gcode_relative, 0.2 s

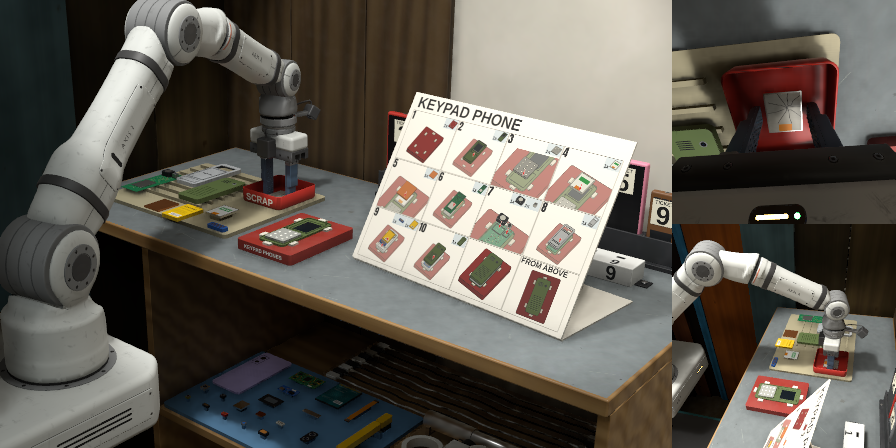R 685 138 25, 0 0 -100, -2 -100 0, 49. Camera -701 -1145 665, 72 59 -35, 64 -77 1

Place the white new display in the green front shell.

G91 G1 X0.0 Y0.0 Z0.0 A0.0 B0.0 C0.0 S54.0
